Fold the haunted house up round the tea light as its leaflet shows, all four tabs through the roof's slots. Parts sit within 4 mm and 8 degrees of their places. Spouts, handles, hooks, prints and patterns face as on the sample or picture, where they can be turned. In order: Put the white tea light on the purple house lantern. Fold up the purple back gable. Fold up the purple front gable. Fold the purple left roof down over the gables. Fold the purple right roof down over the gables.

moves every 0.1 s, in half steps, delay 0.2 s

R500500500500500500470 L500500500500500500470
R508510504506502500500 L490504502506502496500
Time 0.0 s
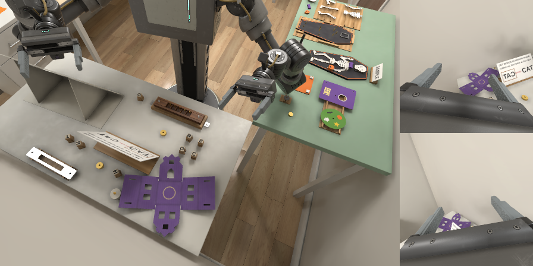C562 R414593344533507406406489466110e347629426 L531619332439507421430542558110e603664406

R522524510516508500500e498446480 L472512503516506490500
R534536519524512500500e503402470 L460516505524508486500e533412449
R540544523530516501500e511366464 L454522507528510483500e535388441
R540548523532516501500e527348463 L452524509530510481500e523384436
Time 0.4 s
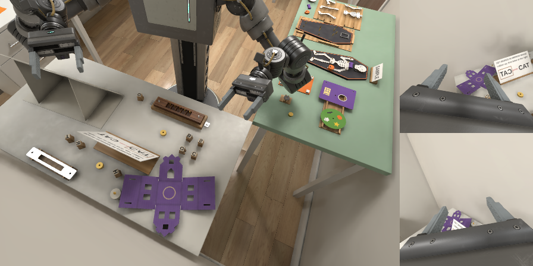C562 R418597346529516406405492470080e347619422 L526621333437518425435540564080e607655400

R540548523532516501500e539330471 L454524509530510481500e501392434
R540548525534516501500e554322479 L454522509532510481500e481408430
R537550527536518501500e574332483 L454522509532512481500e463422431
R539550529536518501500e588358484 L452522511532512481500e453430433
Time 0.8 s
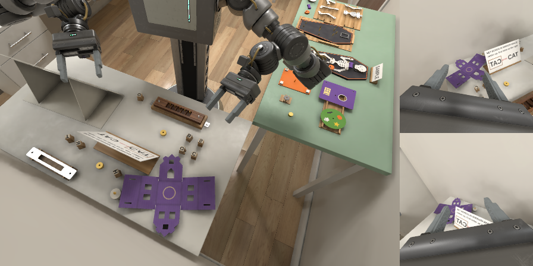C562 R427607351518537409402497479080e354586416 L516627334436542436444532576080e608633386

R539550529534518501500e594386486 L452522511532510481500e451428439
R539550529534518501500e596406488 L450520511532510481500e453422447
R541552529536518501500e596420492 L450520511532512481500e453420455
R543550529536518501500e594432496 L452520513532512479500e449424459
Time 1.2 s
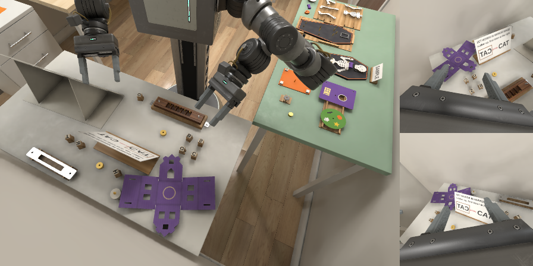C562 R435618357507557418400500492080e373561413 L506631336439564453454520587080e598618373

R545550531534516501500e590442498 L454520513530510481500e443432461
R541544529530514499500e580456500 L458518511528510483500e443442467
R536538525528514499500e568466501 L460516509526508483500e445450473
R524526518520510500500e546480503 L472512507518506488500e458466481
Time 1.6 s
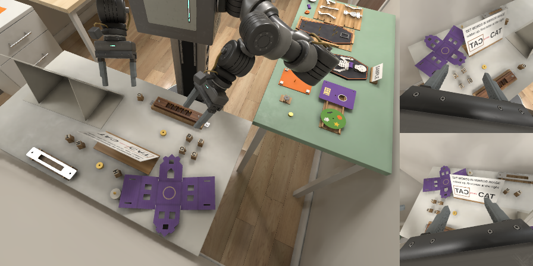C562 R444628363498575434400501504080e392548412 L496635339446580474463506593080e587604365

Re520492502
L498500502
L500498500500500500500
R500500500
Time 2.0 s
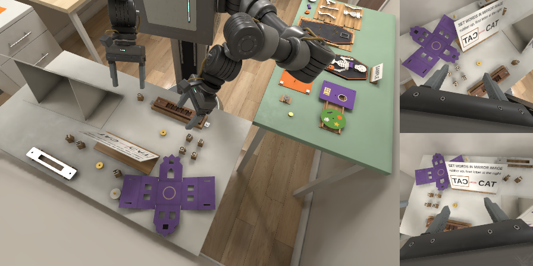C562 R447631365495581441400500509080e399545413 L493637339450585482466500594080e582599363

hold
hold
hold
R500490502e498490500 L502490502e500490500
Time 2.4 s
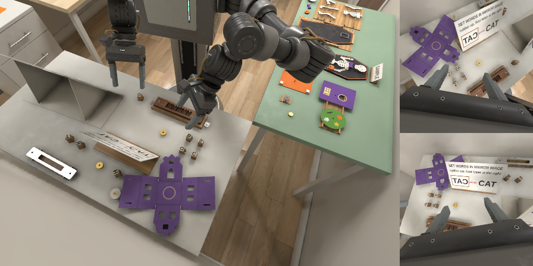C562 R447631365495581441400500509080e398546412 L493637339450585482466500594080e581599363

R500472500e498472500 L500472502e500472500
R500456500e498458502 L500456500e500458500
R500452502e498454502 L500452502e498454500
R500454502e498456502 L500454502e498456500
R500464500e500462498 L500464500e500462500
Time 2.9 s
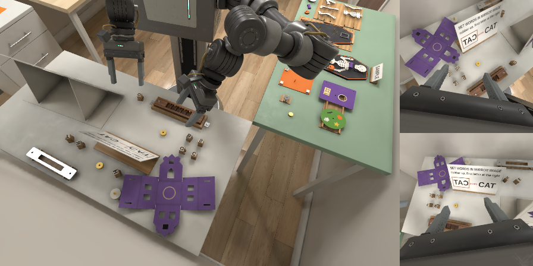C562 R447625365495581441400500509080e398538413 L493630339450585482466500594080e582592363

R500482500e502478496 L500482498e500478500
Re502492496
L500502500
hold
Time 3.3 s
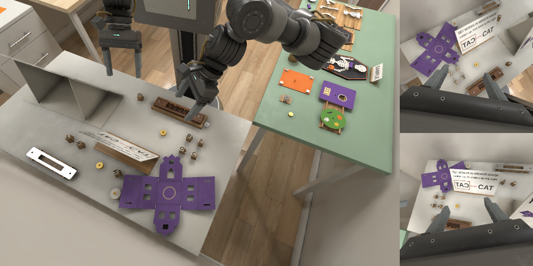C562 R447619365495581441400500509080e398533412 L493624340450585482466500594080e582587363

hold
hold
B500500505
B500500515
B500500529
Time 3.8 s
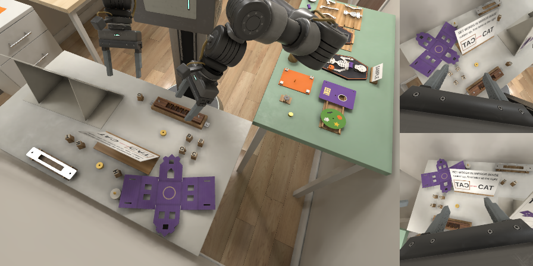C562 R447619365495581441400500509080e399533412 L493624340450585482466500594080e582587363

R504500498 L504498500 B500500543
L506498500 B500500554
R504500500 B500500563
L502500502 B500500570
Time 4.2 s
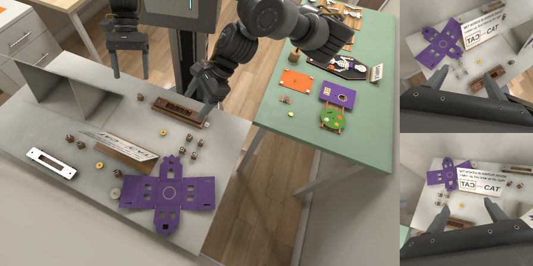C562 R458619362500581441400500499080e407533403 L506624341452585477457500590080e595587375

R502498502 L502500502 B500500575
B500500578
B500500579
B500500576
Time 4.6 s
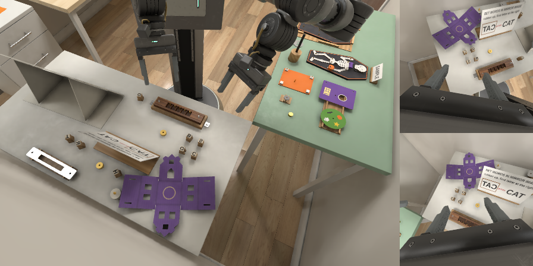C562 R484619359513581442402500478080e427533388 L536624348458585468439500579080e616587402

B500500573
B500500565
B500500558
R498500499 B500500547
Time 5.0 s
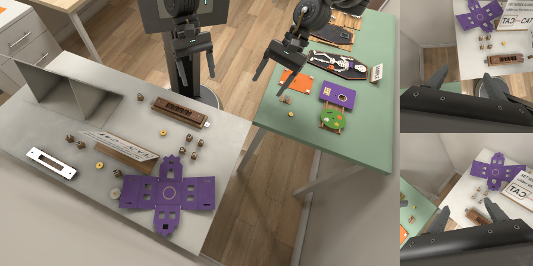C562 R512619362525581446409500458080e449533378 L564624363466585459423500564080e631587431

L497500498 B500500535
R497500498 B500500523
R496500499
R494500498 L494498498 B507500502
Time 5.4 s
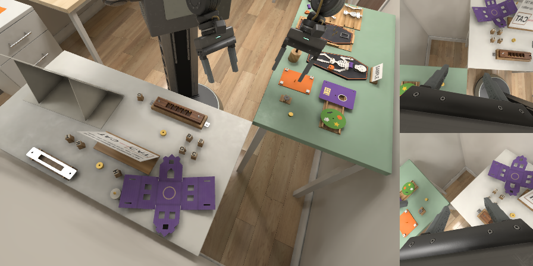C562 R527619366531581450416500446080e460533374 L579624374471585455416500554080e635587447

L496498499 B520500499
B534500499
B546500499
B555500499
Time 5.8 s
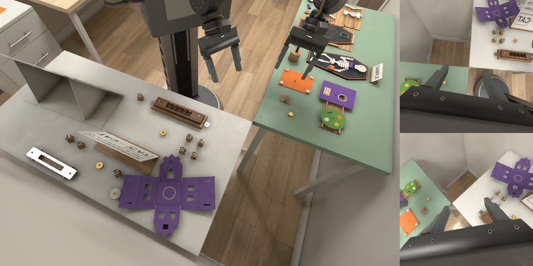C562 R529618363532580450416500446080e463533367 L581623371472585454415501553080e638587441

B561500500
L498500499 B563500500
B561500500
B558500500
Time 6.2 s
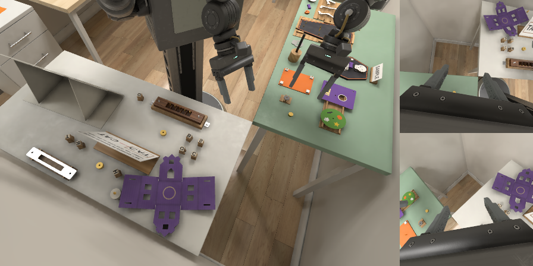C562 R539619340532581450416500446080e473533345 L591624348472585455415500553080e648587418

B548500500
R499498504500500500500 B538500500
B524500500
B511500499
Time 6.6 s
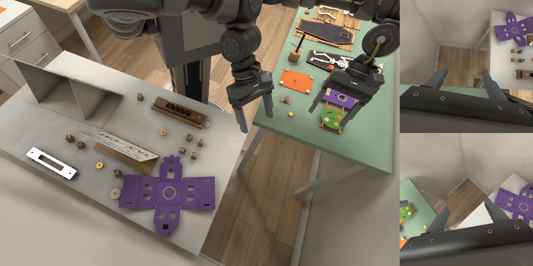C562 R548620318532581451416500446080e481533325 L600625326471585455415500553080e656587399

B502500493
B499500482
B499500468
R495502496 B500500455
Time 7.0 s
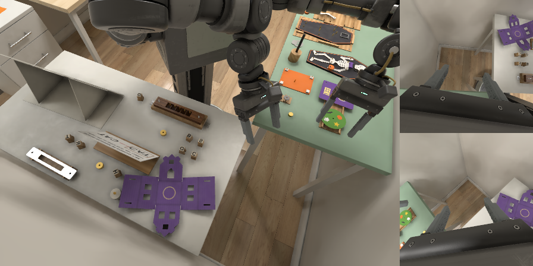C562 R548619315531581450415500447080e480533323 L600624322471585455416500554080e656587393

L496502495 B500500444
L495500497 B500500436
R497498501 B500500429
B500500425
